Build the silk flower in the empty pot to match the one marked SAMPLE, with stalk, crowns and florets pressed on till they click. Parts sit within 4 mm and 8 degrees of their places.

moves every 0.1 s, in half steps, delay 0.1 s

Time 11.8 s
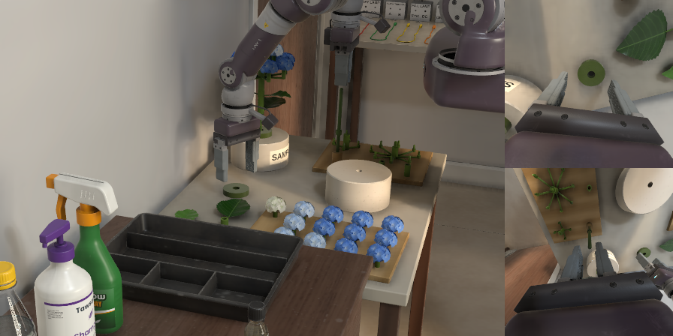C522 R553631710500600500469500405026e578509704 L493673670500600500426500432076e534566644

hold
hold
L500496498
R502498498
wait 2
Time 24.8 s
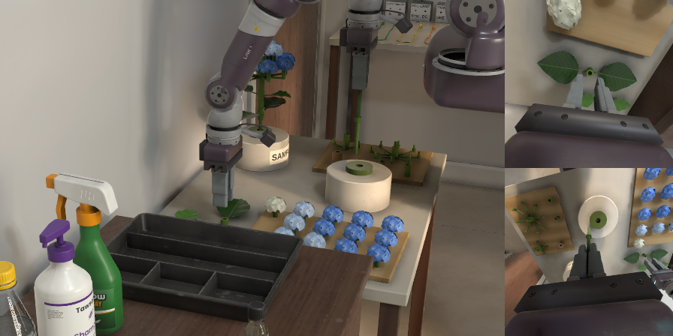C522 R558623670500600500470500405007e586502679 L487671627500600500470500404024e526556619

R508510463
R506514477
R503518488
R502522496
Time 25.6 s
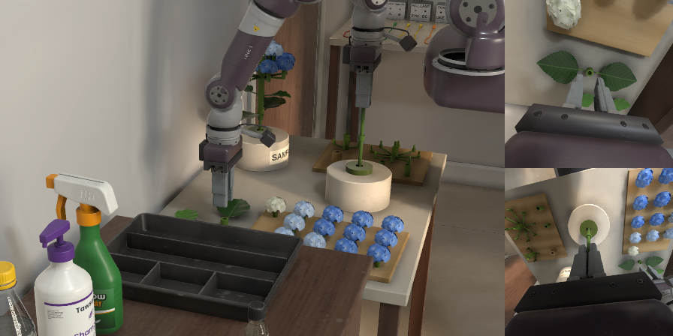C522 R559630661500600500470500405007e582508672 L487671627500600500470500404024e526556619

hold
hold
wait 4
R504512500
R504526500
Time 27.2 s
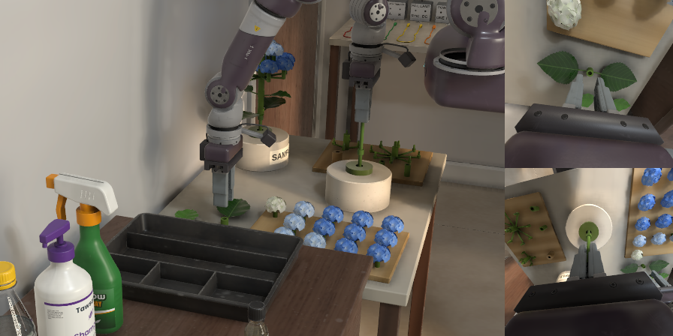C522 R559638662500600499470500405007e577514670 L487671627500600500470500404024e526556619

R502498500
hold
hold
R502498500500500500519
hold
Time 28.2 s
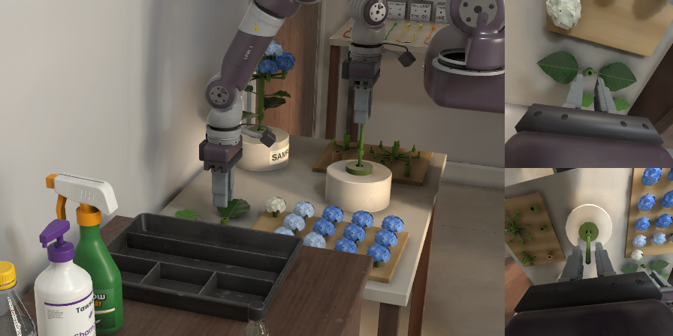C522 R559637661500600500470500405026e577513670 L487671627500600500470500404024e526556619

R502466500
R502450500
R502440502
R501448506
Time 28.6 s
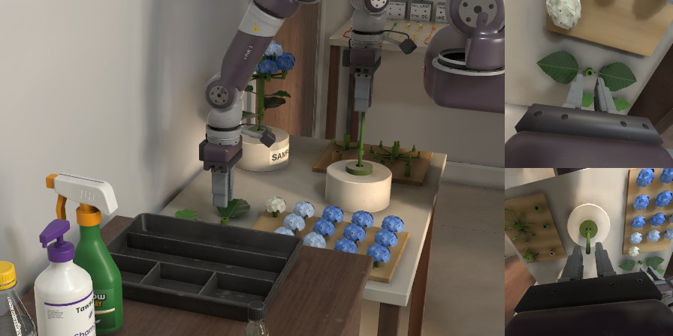C522 R559629662500600499470499405026e581508672 L487671627500600500470500404024e526556619

R497466512
R493486525
R490506539
R485528555
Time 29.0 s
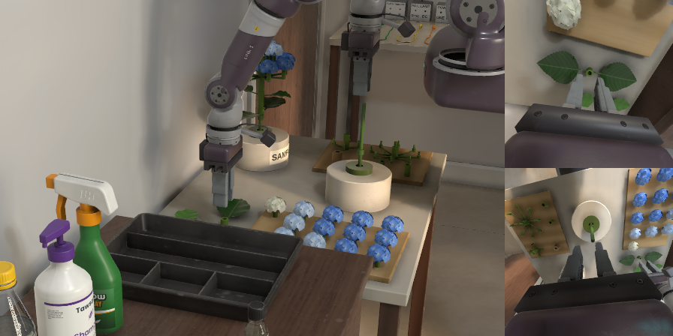C522 R557623666500600499470499405026e586503676 L487671626500600500470500404024e526556619

R481550568
R487562573
R495564566
R510562557
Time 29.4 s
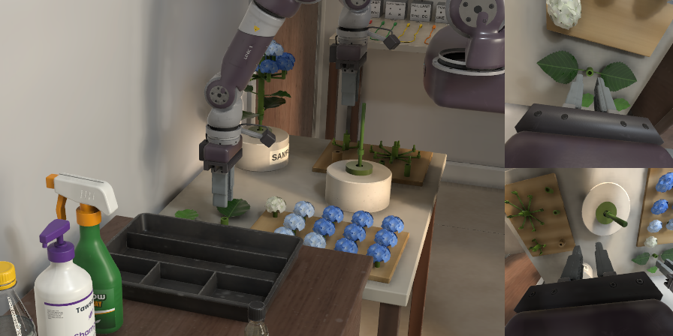C522 R554635680501600499470499405026e576510683 L487671627500600500470500404024e526556619

R525562551
R542566544
R561570538
R575572532e467570531
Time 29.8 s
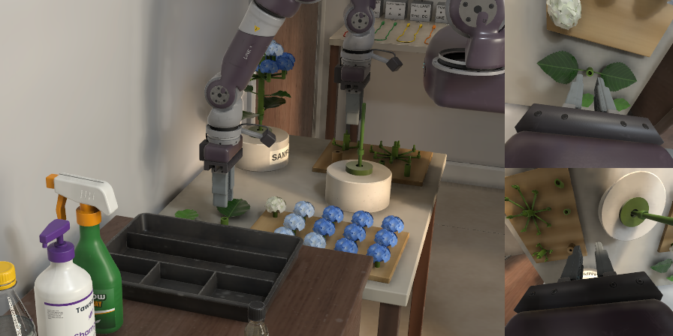C522 R559649691501600500470500405026e568521690 L487671627500600500470500404024e526556619

R580574526e467580533
R568568521
R551556513
R529548507
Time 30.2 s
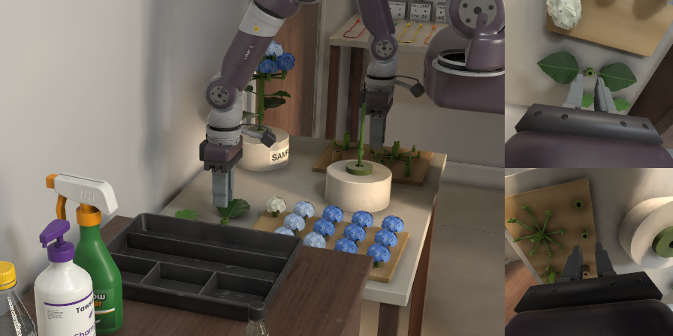C522 R574665696501600499470500405026e562538698 L487671627500600500470500404024e526556619

R512552501
R504550500
R502540500
R502524500
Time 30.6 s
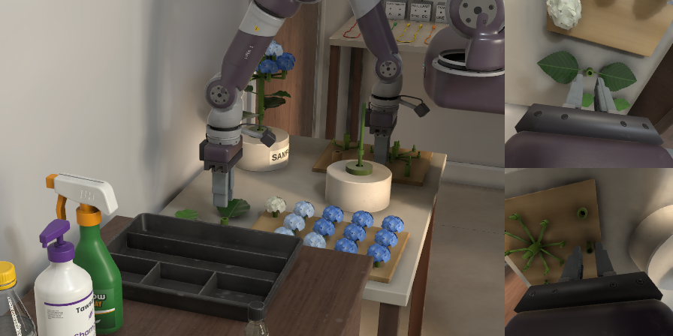C522 R577676697501600500470500405026e559551699 L487671627500600500470500404024e526556619

R502510498
hold
R502498500
hold
R502498500500500500474
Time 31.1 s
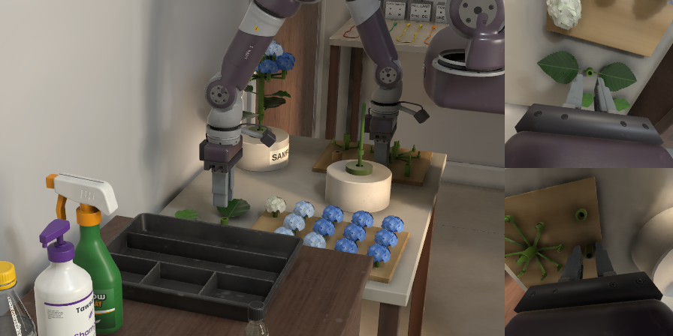C522 R577679697500600500470500405026e559554699 L487671627500600500470500404024e526556619

hold
hold
hold
hold
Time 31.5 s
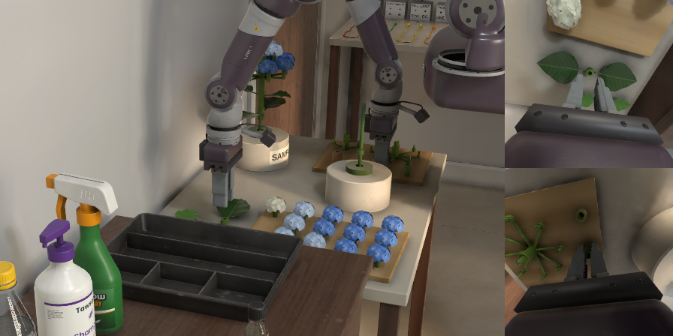C522 R577679697500600500470500405013e559554699 L487671627500600500470500404024e526556619

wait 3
R500490500
R502472500
R502454500
R502442500
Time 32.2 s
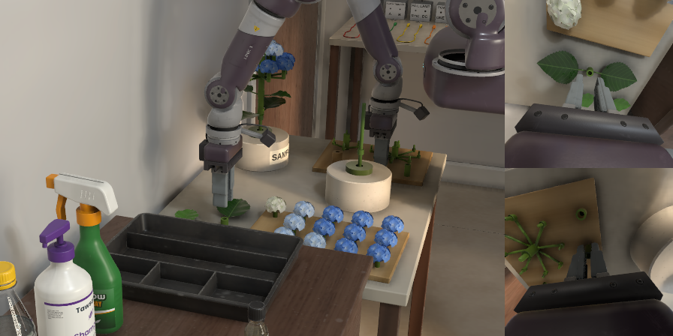C522 R577676697500600500470500405013e559551699 L487671627500600500470500404024e526556619

R500440502
R493448505
R483444512 L502506500
R472430519 L504518498
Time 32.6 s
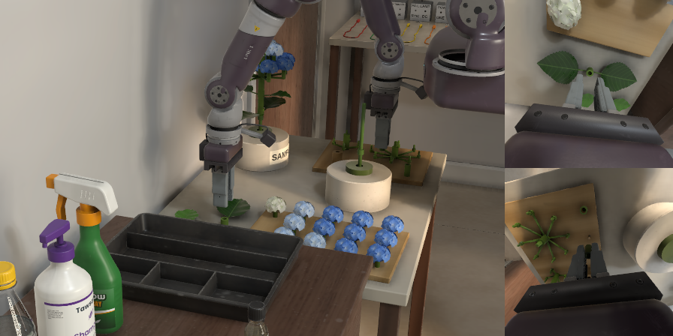C522 R576664698500600500470500405013e563538700 L487671627500600500470500404024e526556619

R461416526 L504528498
R455412532 L504532498
R453412531 L504532498
R453414529 L504526498
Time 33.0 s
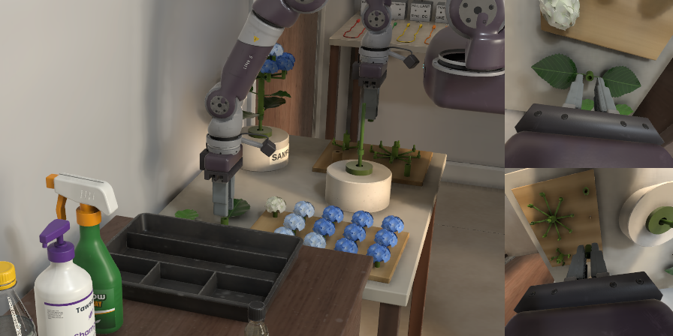C522 R568646703500600500470500405013e571519703 L488677626500600500470500404024e526561619

R461430524 L502516498502502502500
R472448519500500500500
R485470513
R495486506
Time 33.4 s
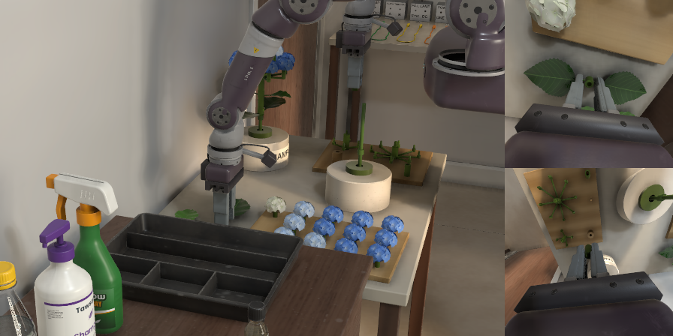C522 R559631708500600500470500405013e580507703 L488681626500600501470500405024e525565618

hold
hold
hold
L502498500500500500476
hold
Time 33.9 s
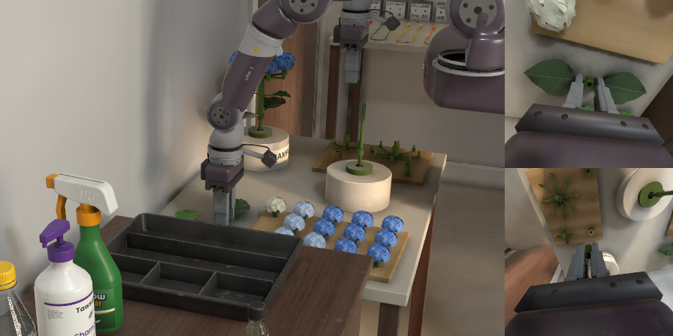C522 R558629709500600500470500405013e581506703 L488681626499600501470500405024e525565618

hold
hold
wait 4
L504490500
L508478503
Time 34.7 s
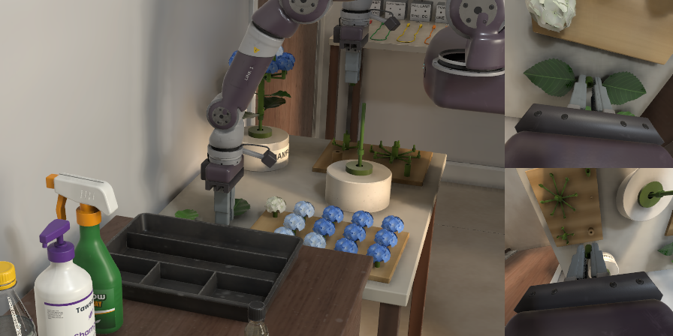C522 R558629709500600500470500405013e581506703 L488681626500600501470500405015e525565618

L521464510
L538452520
L557440530
L574428540498500498500
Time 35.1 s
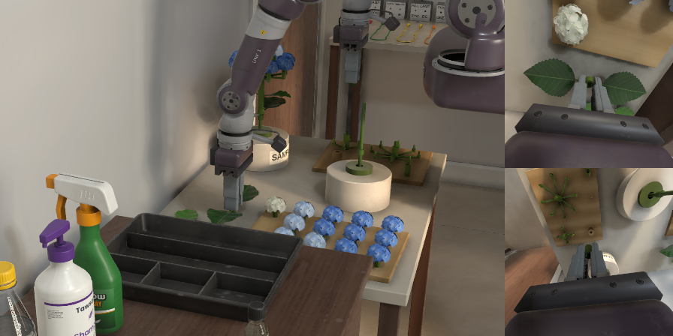C522 R558629709500600500470500405013e581506703 L494672629499600501470500405015e528557620

L586422545
L590424547
L592424547
L590426545
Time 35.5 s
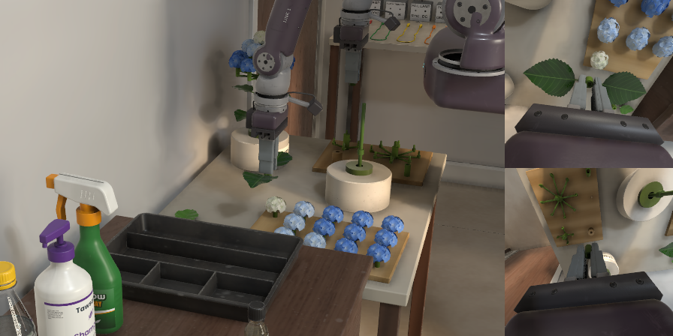C522 R558629709500600500470500405013e581506703 L512656640499600500470499405015e538538627

L590426545
L592426547
L592426547
L592426547
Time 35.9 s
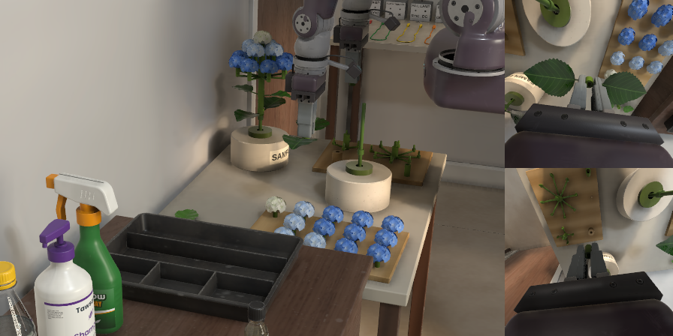C522 R558629709500600500470500405013e581506704 L531640650498600500470499405015e554521633

R500498498 L590428547
L584432544
L573442535
L554458525
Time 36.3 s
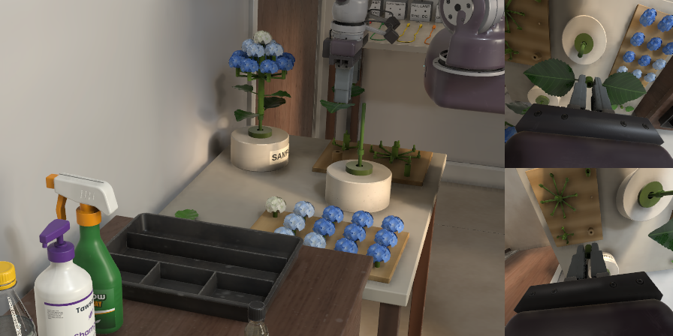C522 R558629709500600500470500405013e581506703 L549625660498600500470499405015e571509633

L533474515500500496500
L513488507
hold
hold
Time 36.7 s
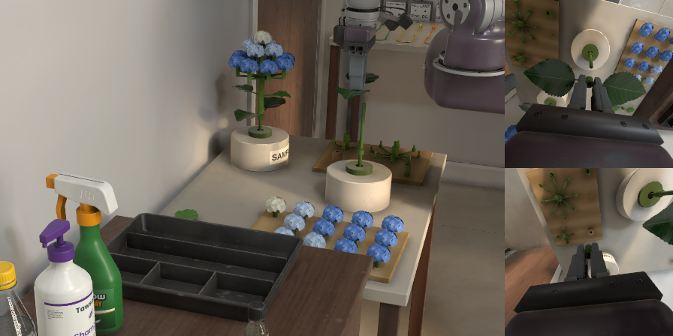C522 R558629709500600500470500405013e581506703 L555620663500600500470500405015e577505632

hold
L513502493
L523504490
L523510490
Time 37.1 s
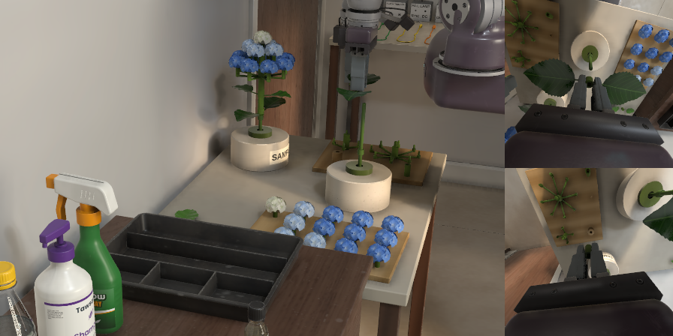C522 R558629709500600500470500405013e581506703 L557621663500600500470500405015e577505632

L517514492500502500500
L511516495
L504516496
L502514498
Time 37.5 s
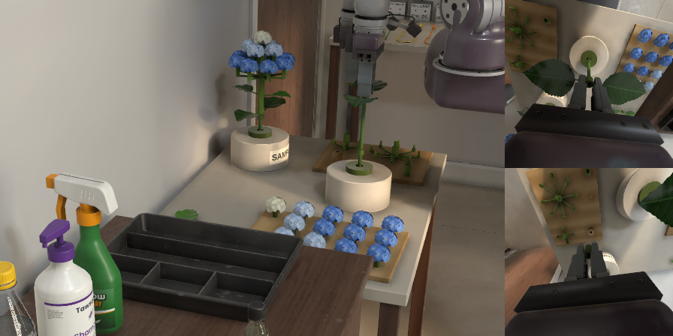C522 R558629709500600500470500405013e581506703 L560624661500600500469500405015e578506633

L502514498
hold
L502502498
hold
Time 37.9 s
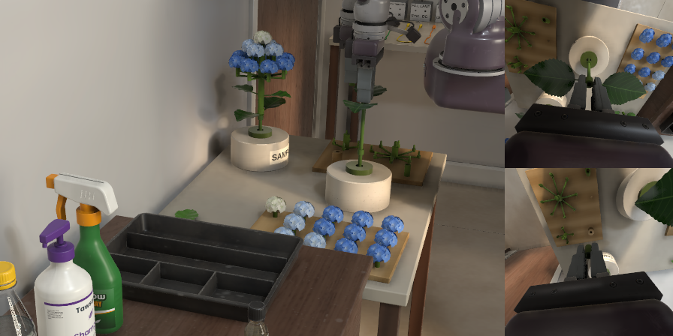C522 R558629709500600500470500405013e581506703 L559626661500600500469500405015e577507635

hold
L502516498
L502534498
L502544498
L502548498
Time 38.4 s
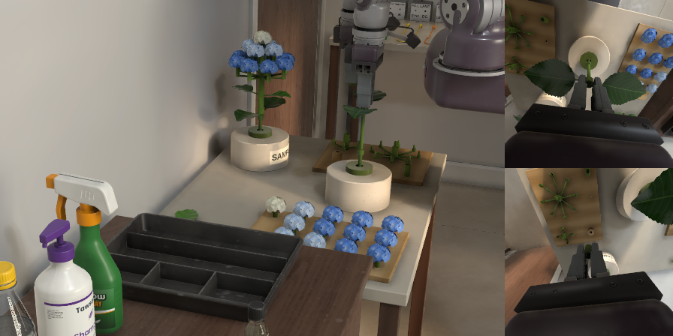C522 R558629709500600500470500405013e581506703 L560630662500600500469500405015e575510637

L502550498
L502550498
L502546498
L502540498
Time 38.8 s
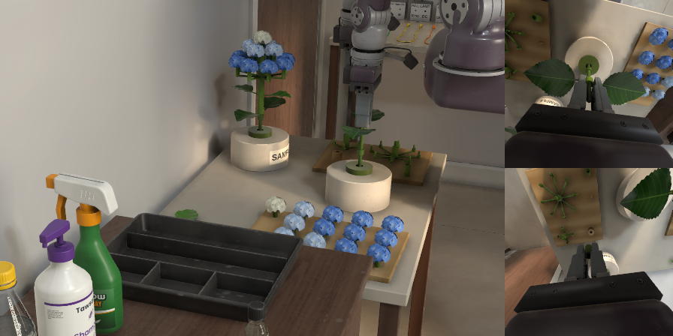C522 R558629709500600500470500405013e581506703 L560642662500600499469500405015e572518643

L502530498
L502518498
L502508498
hold
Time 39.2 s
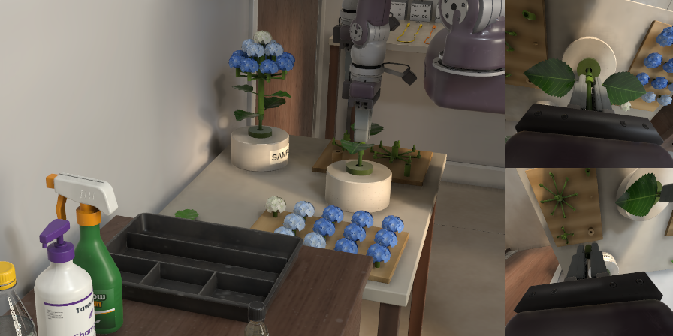C522 R558629709500600500470500405013e581506703 L560649662500600500469500405015e570524646

hold
hold
L502498498500500500510
L502498498500500500509
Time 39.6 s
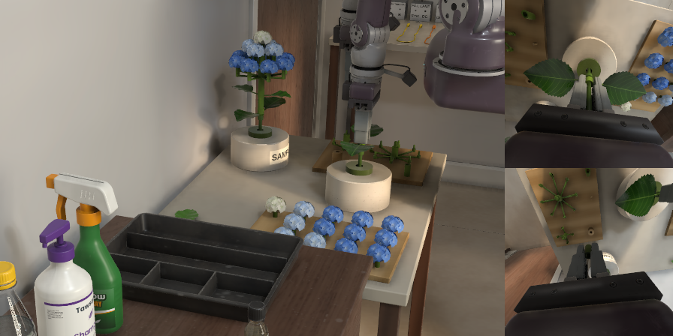C522 R558629709500600500470500405013e581506703 L560649662500600500469500405016e570524647

hold
hold
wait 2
L500488498
L500466498
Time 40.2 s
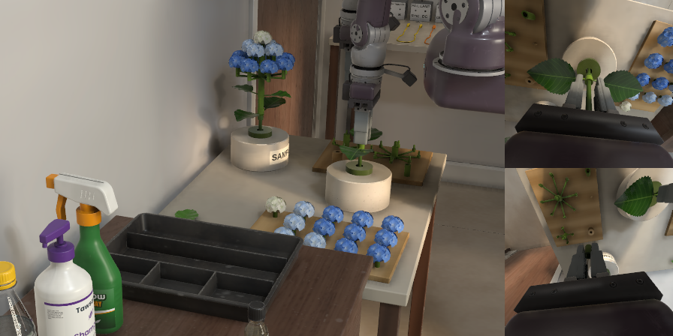C522 R558629709500600500470500405013e581506703 L560649662500600500469500405024e570524647

L502438500
L502412498
L502408498
L502424500
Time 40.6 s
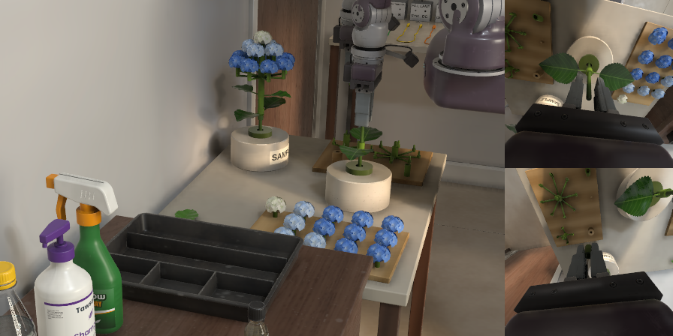C522 R558629709500600500470500405013e581506703 L559636662500600500469500405024e573514640

L494446497
L483470492500504500500
L465490485500510500500
L448506477498514500500
